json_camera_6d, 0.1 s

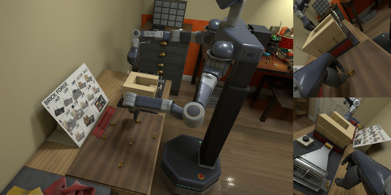R -91 -247 1503, -2 81 58, -20 57 -80, 29, tips 15 17 124, 15 77 126, 6 44 74, -10 41 66, -21 39 60. L -64 116 1144, -8 80 60, -13 58 -80, 3, tips 15 -34 123, 16 -60 124, 7 -44 74, -10 -40 66, -21 -39 59. Base. Camera 832, 8 -80 -59
{"right": {"position": [-0.091, -0.247, 1.503], "rotation": [0.979, 0.137, -0.152, -0.203, 0.569, -0.797], "gripper": 0.029, "thumb": [0.015, 0.017, 0.124], "index": [0.015, 0.077, 0.126], "middle": [0.006, 0.044, 0.074], "ring": [-0.010, 0.041, 0.066], "little": [-0.021, 0.039, 0.060]}, "left": {"position": [-0.064, 0.116, 1.144], "rotation": [0.989, 0.137, -0.056, -0.126, 0.585, -0.801], "gripper": 0.003, "thumb": [0.015, -0.034, 0.123], "index": [0.016, -0.060, 0.124], "middle": [0.007, -0.044, 0.074], "ring": [-0.010, -0.040, 0.066], "little": [-0.021, -0.039, 0.059]}, "base": [0.000, 0.000, 0.000]}

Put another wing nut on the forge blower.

{"right": {"position": [-0.091, -0.246, 1.503], "rotation": [0.979, 0.137, -0.151, -0.203, 0.569, -0.797], "gripper": 0.028, "thumb": [0.014, 0.017, 0.124], "index": [0.015, 0.077, 0.126], "middle": [0.007, 0.044, 0.074], "ring": [-0.010, 0.041, 0.066], "little": [-0.021, 0.039, 0.059]}, "left": {"position": [-0.064, 0.129, 1.153], "rotation": [0.990, 0.131, -0.050, -0.118, 0.586, -0.802], "gripper": 0.000, "thumb": [0.016, -0.047, 0.119], "index": [0.018, -0.047, 0.120], "middle": [0.007, -0.044, 0.071], "ring": [-0.010, -0.040, 0.063], "little": [-0.021, -0.039, 0.057]}, "base": [0.000, 0.000, 0.000]}
